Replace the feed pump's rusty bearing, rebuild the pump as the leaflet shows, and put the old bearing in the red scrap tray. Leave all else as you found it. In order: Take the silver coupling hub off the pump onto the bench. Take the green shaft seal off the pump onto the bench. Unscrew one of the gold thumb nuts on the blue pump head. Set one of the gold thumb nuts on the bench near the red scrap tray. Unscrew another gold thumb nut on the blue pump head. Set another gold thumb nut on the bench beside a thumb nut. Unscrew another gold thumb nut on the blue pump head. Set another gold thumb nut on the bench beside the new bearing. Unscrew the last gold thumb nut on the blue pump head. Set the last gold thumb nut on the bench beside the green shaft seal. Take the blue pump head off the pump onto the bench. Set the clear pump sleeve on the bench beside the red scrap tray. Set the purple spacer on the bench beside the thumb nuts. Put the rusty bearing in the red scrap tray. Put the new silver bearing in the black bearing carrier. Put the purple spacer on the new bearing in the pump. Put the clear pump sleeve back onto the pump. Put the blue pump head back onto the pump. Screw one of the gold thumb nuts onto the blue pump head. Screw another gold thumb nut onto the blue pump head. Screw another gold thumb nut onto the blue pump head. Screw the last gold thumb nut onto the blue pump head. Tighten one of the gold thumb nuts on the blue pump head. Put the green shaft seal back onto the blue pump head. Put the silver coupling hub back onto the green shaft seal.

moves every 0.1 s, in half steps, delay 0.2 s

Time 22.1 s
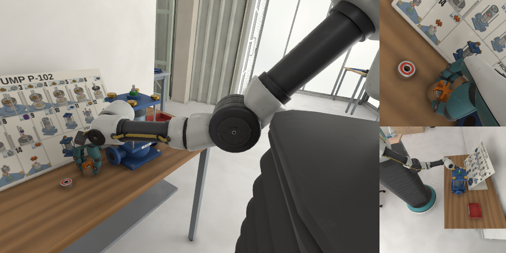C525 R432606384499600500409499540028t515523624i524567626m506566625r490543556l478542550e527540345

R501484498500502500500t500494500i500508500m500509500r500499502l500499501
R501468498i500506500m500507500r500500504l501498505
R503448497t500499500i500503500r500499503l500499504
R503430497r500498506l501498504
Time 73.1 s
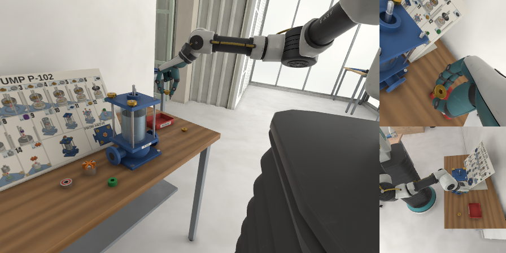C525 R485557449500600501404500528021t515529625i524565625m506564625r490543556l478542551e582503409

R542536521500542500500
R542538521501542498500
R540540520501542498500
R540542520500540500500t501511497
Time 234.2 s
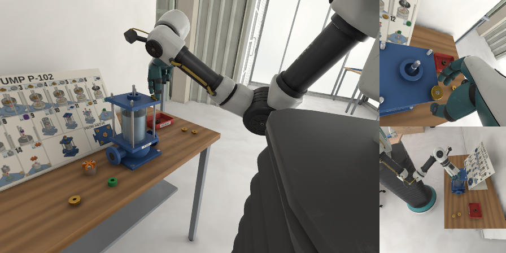C525 R477549417500600500465500594042t515518625i523575625m507575625r490540566l479539560e552542372

R472452452500476500500
R462470433500468500500
R457484426500464500500
R455498428500460500500
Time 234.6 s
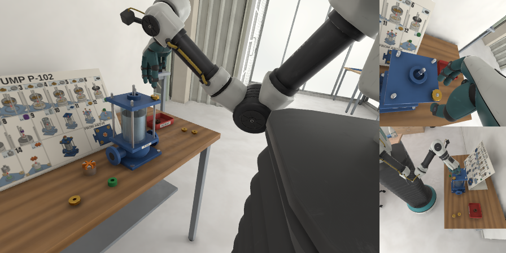C525 R473539411500600500453500588042t515518625i524575625m507575625r490540566l479539560e545541371

R459504433500460500500
R462510436500460500500
R465514438499460502500
R467516442499458502500
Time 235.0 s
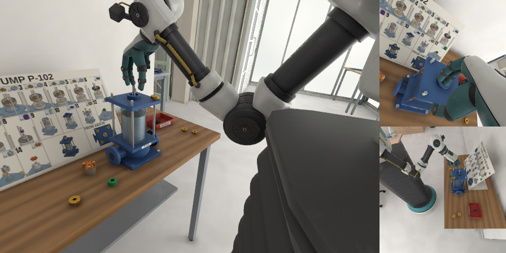C525 R464540397501600500430501572042t515518625i524575625m507575625r490540566l479539560e537543359

R468518444500460500500
R470520445500460500500
R470522448499460502500
R471524450500460503500
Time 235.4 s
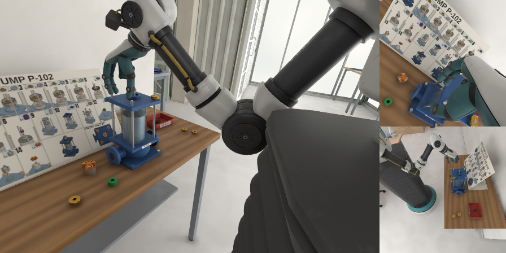C525 R457544385501600500413501549042t515518625i524575625m507575625r490540566l479539560e535544350

R472528452500460503500
R475530451500460500500
R475532451500460500500
R474532453500460500500
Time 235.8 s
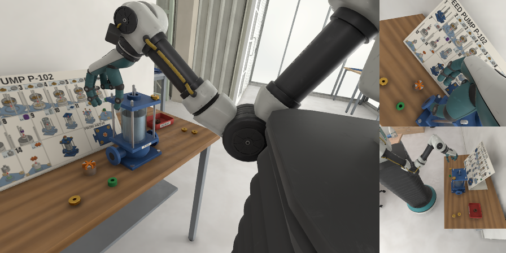C525 R451549376500600500403500523042t515518625i524575625m507575625r490540566l479539560e534545345

R474536456499460502500
R476538457499460502500
R477542458500460500500
R479544460500460500500
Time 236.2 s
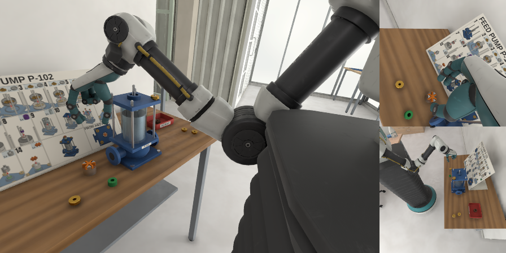C525 R446556368501600500400501498042t515518625i524575625m507575625r490540566l479539560e533545342

R477548461499460502500
R479554462499460502500
R481560464500460500500
R482566468500460500500
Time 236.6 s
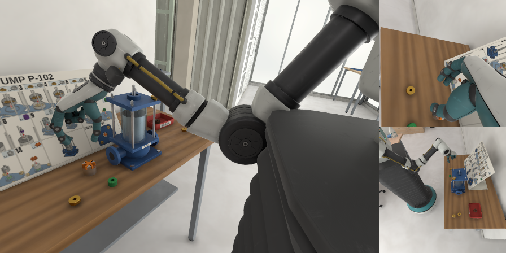C525 R441567359500600500406500466042t515518625i524575625m507575625r490540566l479539560e532544341

R486570473500462503500
R491572480500466503500
R494572482500472500500
R496560489500478500500
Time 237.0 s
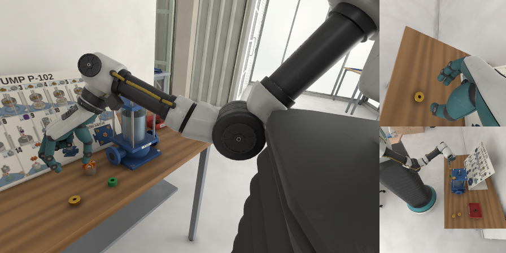C525 R437582353500600500419500442042t515518625i524575625m507575625r490540566l479539560e528542341

R498550493499484502500
R501536498
R501522498502498501500
R503510497
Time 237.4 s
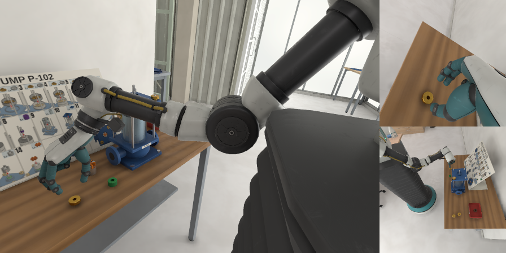C525 R436593352501600500427500431042t515518625i524575625m507575625r490540566l479539560e525540342

hold
R503498497500500500500
hold
hold
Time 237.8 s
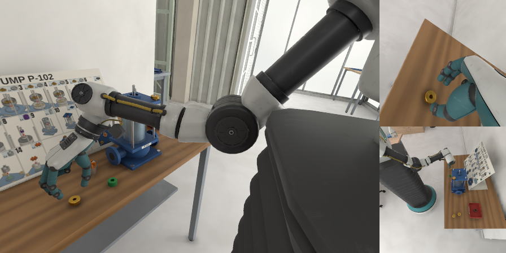C525 R436597351500600500428500430042t515518625i524575625m507575625r490540566l479539560e525540342

hold
hold
R502496501
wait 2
R501496498
hold
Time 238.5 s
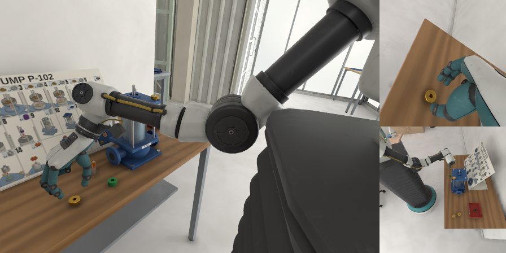C525 R436597352500600500428500430042t515518625i524575625m507575625r490540566l479539560e525540343

hold
R501510498
R503524500
R503536500500498500500
R500540500
R501534498
R501522498
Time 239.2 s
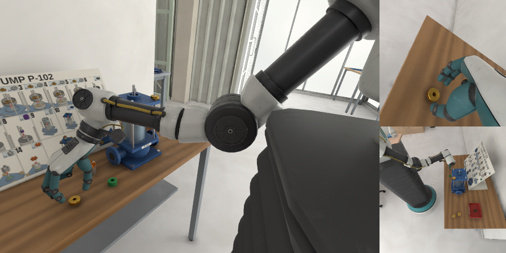C525 R437601352500600500428500430042t515518625i524575625m507575625r490540566l479539560e524539343

hold
R501500498
hold
hold
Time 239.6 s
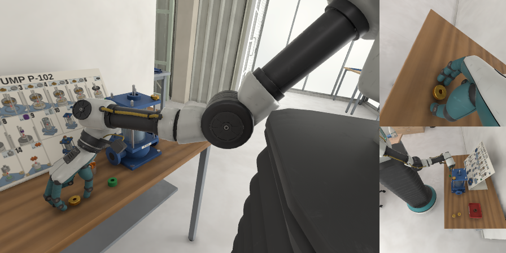C525 R436607352500600500429500430042t515518625i524575625m507575625r490540566l479539560e523538344

R501498498t500513500i500488500m500488500
R501500498500498500500
R503500497499500502500t500514499i499488500m500487500
Rt501505498i499499499m500499499
Rt501510497i499498499m499498498r500500498l500501498
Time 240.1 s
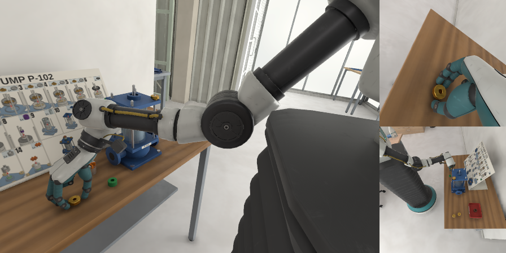C525 R436607353500600500429500430026t515526625i524566625m507566626r490540566l479539560e523538344

R501500496500498500500t502515495i499496498m499496497r500500497l501500497
R501500496500500500500t502515496i499494498r500500497l501500497
R501496496i499493498m500494498r500500497l501501497
R503484497t501513497i499492498r500500497l501500497
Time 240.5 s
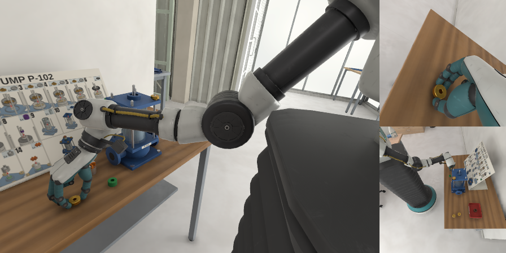C525 R437607353500600500429500430021t515529624i524565625m506565625r490540564l479539558e523538344

R501468498r500500497l500500498
R500446503500502500500r500500497l500500498
R502428507500504500500
R503410518500508500500r500501497l500501498
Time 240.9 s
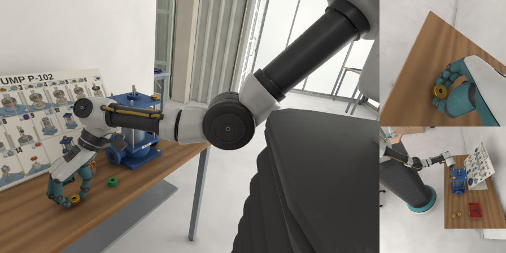C525 R437605352500600500429500430021t515529624i524565625m506565625r490540561l479539554e524539344

R505400532500510500500
R507396549500514500500
R509400562500516500500
R509404572500518500500r500501499l500501499
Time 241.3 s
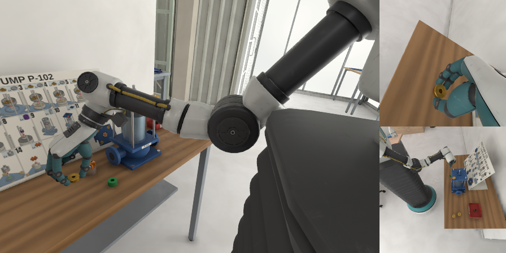C525 R437588356499600500425500433021t514529624i524565625m506565625r490541557l479540552e527541345

R510408577500518500500
R510416583498518499500
R512422587498518499500r499502499l500501500
R513424593500518500500
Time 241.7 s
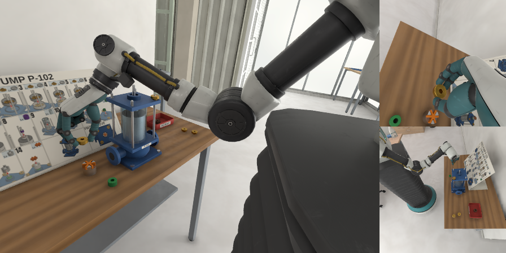C525 R438569370499600500418499443021t514529624i524565625m506565625r490541556l478541551e528539356

R514430591500516500500
R513436593500516500500
R512444590500514500500
R513454580500510500500
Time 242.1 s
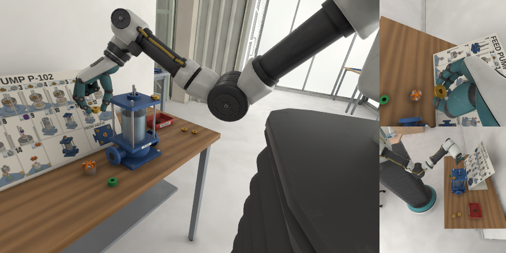C525 R441555389499600500411499454021t514529624i524565625m506565625r490543556l478542551e529533371

R510466567500508500500
R508478553
R506488541502504501500
R505502522
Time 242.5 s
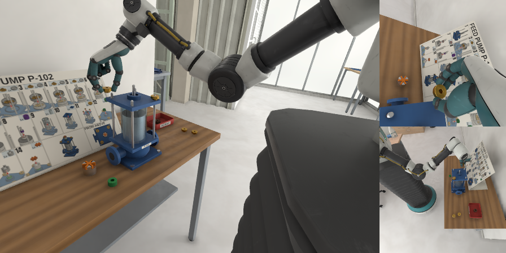C525 R443546406500600499408499461021t514529624i524565625m506565625r490543556l478542551e529525382

R504510508
hold
hold
hold
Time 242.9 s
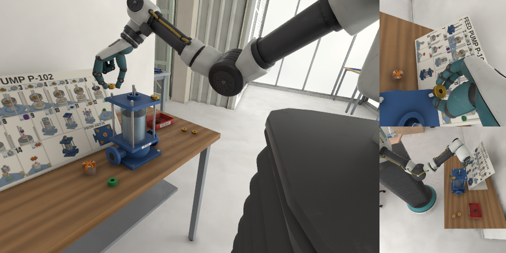C525 R443546412499600500407499462021t514529624i524565625m506565625r490543556l478542551e530523385

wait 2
R500502497
R500506497498500499500
R501510496
R501510496
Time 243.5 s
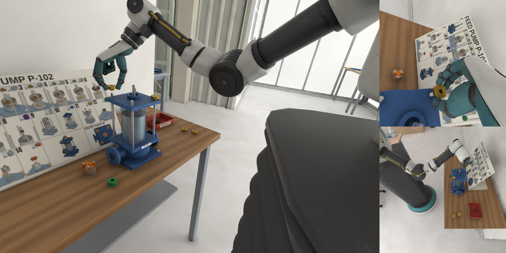C525 R443547412499600500407499462021t514529624i524565625m506565625r490543556l478542551e530523385

R503512497
R501510498
R503510497
R501508496500508500500
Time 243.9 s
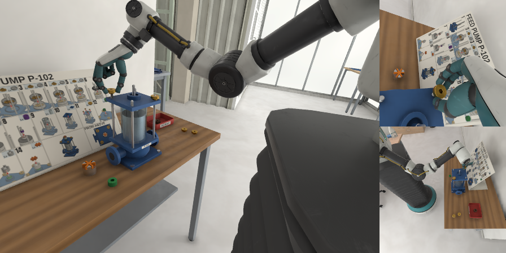C525 R443550412500600499407499462021t514529624i524565625m506565625r490543556l478542551e530524384

R503506497500544500500
R501500498500582500500
R501500498500606500500
R500500497498608499500
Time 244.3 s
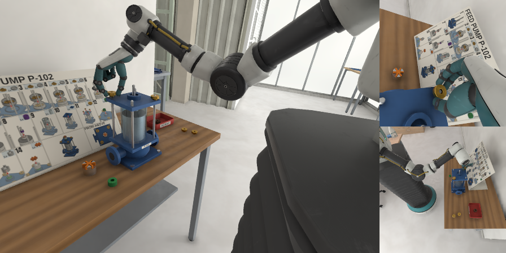C525 R443552412500600499404499473020t514529624i524564625m506564625r490543556l478542551e532526383

R500500497500576500500
R500500497501534498500
hold
hold
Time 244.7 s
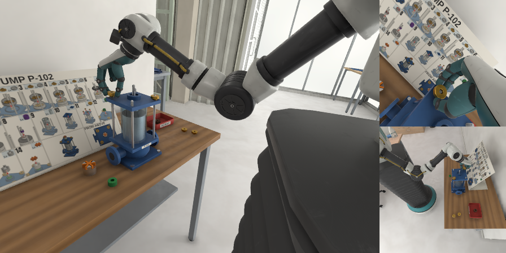C525 R443552412499600498407500537020t513529624i524564625m506564625r490543556l478542551e533534372

R501498498500498500500t503511498i499495499m500496499
R500500500t501504499i500498499m500498499
R489498504501500498500t500499500i500501500m500501500
R477496507503502497500t500497500i500503500m500503500
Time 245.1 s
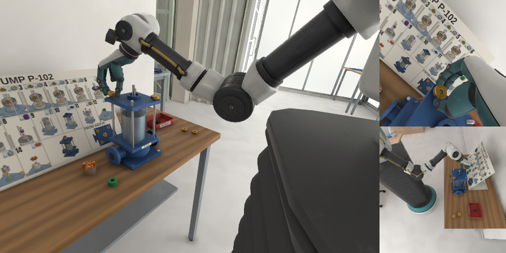C525 R443552412499600499408500540021t513529624i524564625m506564625r490543556l478542551e532535371

R467496496t500497499i500506500m500506500
R462498487t501497499i500509500m500509500r500499502l500500502
R458498492t503501499m500508501r500498506l501498505
R457496506t506507500i500505501r500499504l501497506
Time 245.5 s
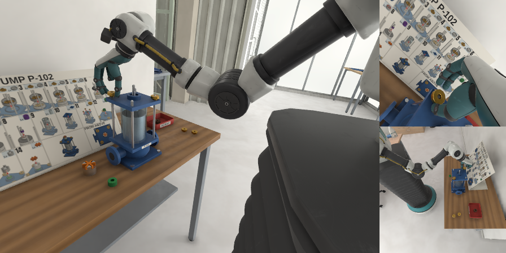C525 R441552413501600499409501541033t512518625i524566625m506566625r490543556l478542551e528533370

R467496525t504513499r501497504l500499503
R486496540t500516499r501498504l500500502
R513496541t497512499l500500502
R532496534t494507499r500500502
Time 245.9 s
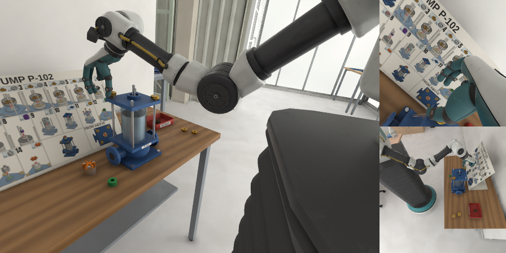C525 R433552412501600499409501541051t519509625i524575625m506575625r490541561l478540556e521528368

R542496508t495501500r499501502l501499502
R541494487t496497501
R526494467t499494501
R511498458t501493501
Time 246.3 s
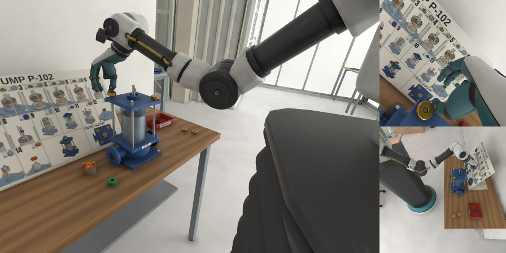C525 R436552420501600499409501541034t516526623i524575626m506575626r491539564l478540558e525529373

R488498457t504492501
R471496463t507495501
R458496482t509500501
R458496504t509506501
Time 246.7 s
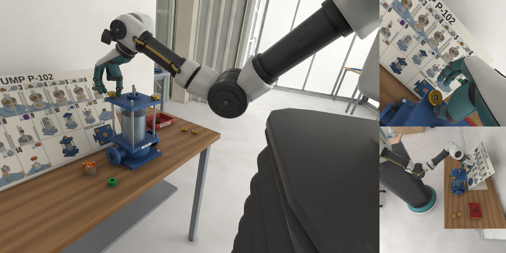C525 R440552414501600500409501541044t508516624i524575626m506575626r490540566l479539559e528533370

R469496529t505510500
R487496541t501510499
R511496540t497507499
R532496531t494503499
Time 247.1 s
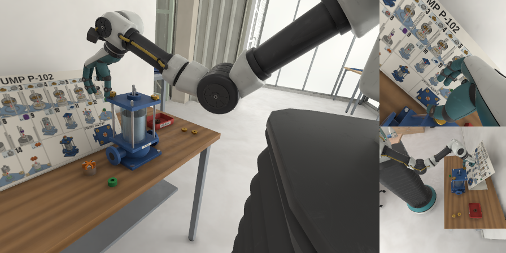C525 R432552413501600499409501541045t521515625i524575626m506575626r490540566l479539559e521529368

R544498510t493499500
R544498487t494495501
R529498467t496493501
R512498456t499492501
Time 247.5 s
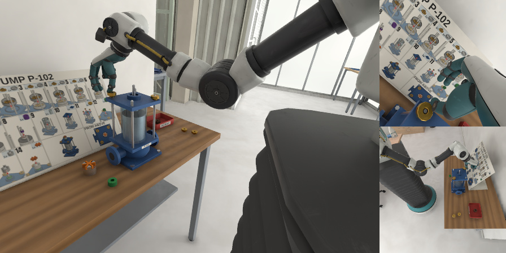C525 R436552420500600500409501541034t517526623i524575626m506575626r490540566l479539559e525528373

R490496456t502493501
R471496463t506495501
R459496484t508500501
R458496504t508506500
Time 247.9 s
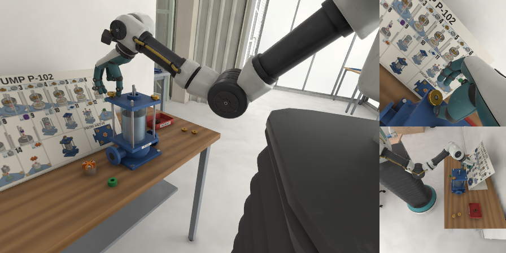C525 R440552414501600500409501541044t508516624i524575626m506575626r490540566l479539559e528533370

R469496526t505511500
R486496540t501513499
R512494543t497511499
R532494534t493506499
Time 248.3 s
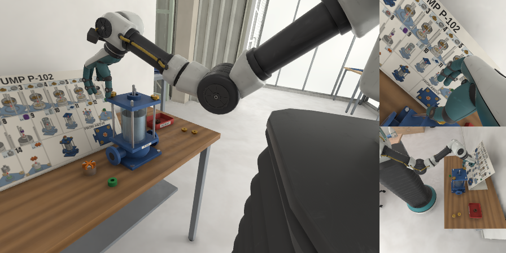C525 R433552413501600499409501541049t520512625i524575626m506575626r490540566l479539559e521529368

R542498511t493501500
R543498488t494496500
R529496467t497494501
R511496458t500493501
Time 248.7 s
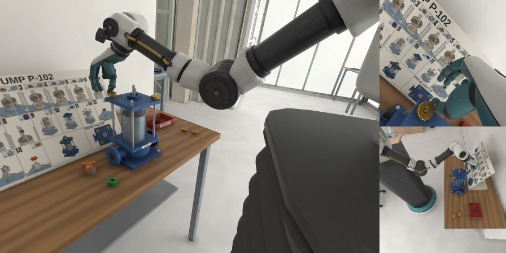C525 R435552419501600499409501541034t518526623i524575626m506575626r490540566l479539559e525529373

R488496457t502493501
R469496465t506495501
R459496484t508500501
R457496506t509506500
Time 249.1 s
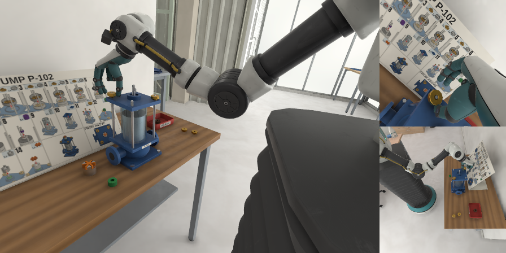C525 R440552413501600500409501541044t508516624i524575626m506575626r490540566l479539559e528533370

R469496526t506511500
R486496540t501513499
R510494542t497510499
R529494534t494505499
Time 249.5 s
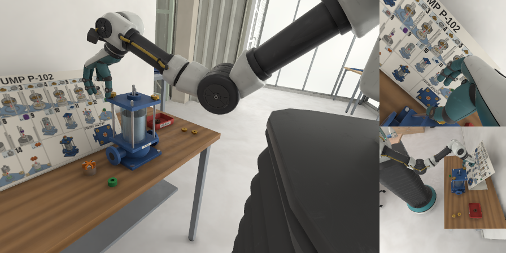C525 R433553412501600499409501541047t520513625i524575626m506575626r490540566l479539559e521529368

R542496511t494500500
R544498490t494496501
R531498468t496493501
R514498457t499490502
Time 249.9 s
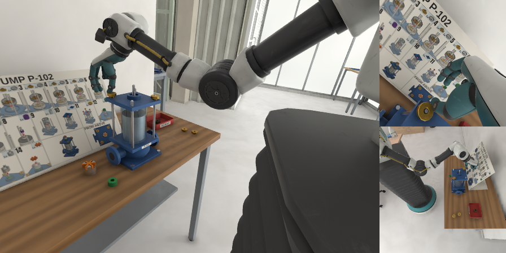C525 R436552419500600499409501541032t517528623i524575626m506575626r490540566l479539559e525529373

R488496457t502490501
R471496463t506493501
R457496483t509499501
R455496505t509505501
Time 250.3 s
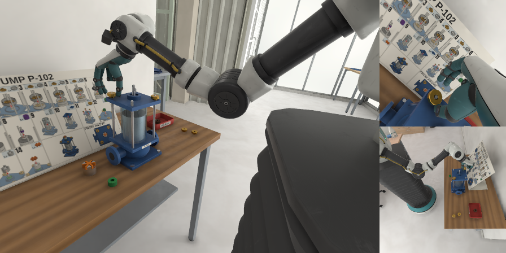C525 R440552414501600500409501541043t507517624i524575626m506575626r490540566l479539559e528533370

R467496528t506510500
R487496541t501512499
R512496543t497510499
R530494532t493506499
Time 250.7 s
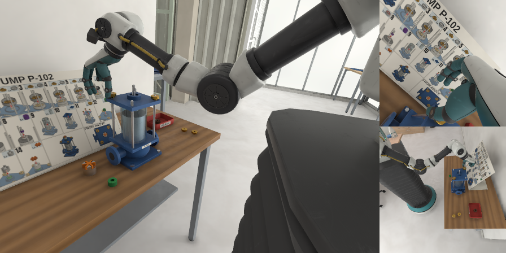C525 R433553413501600499409501541048t520512625i524575626m506575626r490540566l479539559e521529368

R546496514t492501500
R550496492t492495501
R546498465t495492501
R533498450t498492501
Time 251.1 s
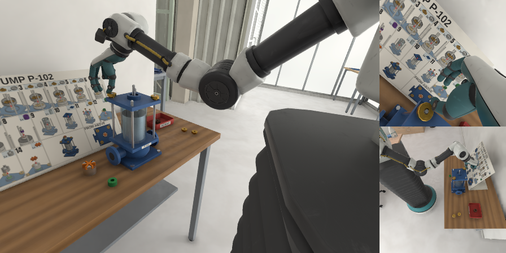C525 R436552419500600499409501541032t518528623i524575626m506575626r490540566l479539559e525529373

R517496460t500494500
Rt502497501
Rt502500500
Rt502501500
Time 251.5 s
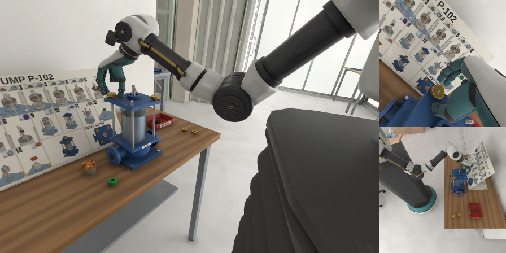C525 R444553412500600500409500541041t513519624i524575626m506575626r490540566l479539559e532535371

hold
R494496501
R483496505
R473498499
